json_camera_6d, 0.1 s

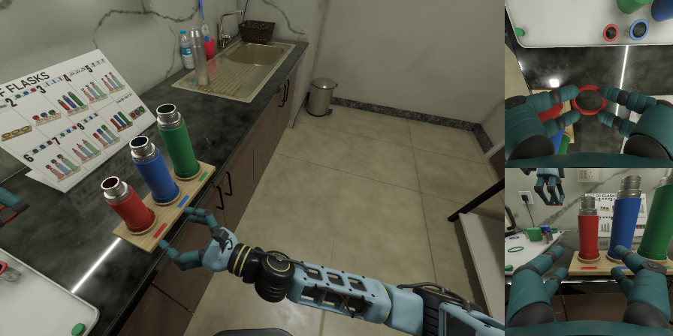R -160 140 454, -91 -30 27, 41 -67 62, 69, tips 19 -42 131, 19 43 132, -19 42 131, -19 -43 132. L -457 92 386, -1 68 74, -91 -31 27, 23, tips 19 20 108, 19 -20 108, -19 -20 108, -19 20 108. Base. Camera 1366, 0 -68 -74
{"right": {"position": [-0.160, 0.140, 0.454], "rotation": [0.003, -0.676, -0.737, 0.408, -0.672, 0.618], "gripper": 0.069, "thumb": [0.019, -0.042, 0.131], "index": [0.019, 0.043, 0.132], "middle": [-0.019, 0.042, 0.131], "ring": [-0.019, -0.043, 0.132]}, "left": {"position": [-0.457, 0.092, 0.386], "rotation": [-0.408, 0.669, -0.621, -0.913, -0.307, 0.268], "gripper": 0.023, "thumb": [0.019, 0.020, 0.108], "index": [0.019, -0.020, 0.108], "middle": [-0.019, -0.020, 0.108], "ring": [-0.019, 0.020, 0.108]}, "base": [0.000, 0.000, 0.000]}

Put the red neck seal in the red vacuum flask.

{"right": {"position": [-0.160, 0.140, 0.454], "rotation": [0.002, -0.676, -0.737, 0.407, -0.673, 0.618], "gripper": 0.069, "thumb": [0.019, -0.042, 0.131], "index": [0.019, 0.043, 0.132], "middle": [-0.019, 0.043, 0.132], "ring": [-0.019, -0.043, 0.132]}, "left": {"position": [-0.385, 0.057, 0.392], "rotation": [-0.416, 0.668, -0.617, -0.909, -0.306, 0.281], "gripper": 0.009, "thumb": [0.019, 0.018, 0.108], "index": [0.019, -0.016, 0.107], "middle": [-0.019, -0.017, 0.107], "ring": [-0.019, 0.017, 0.107]}, "base": [0.000, 0.000, 0.000]}
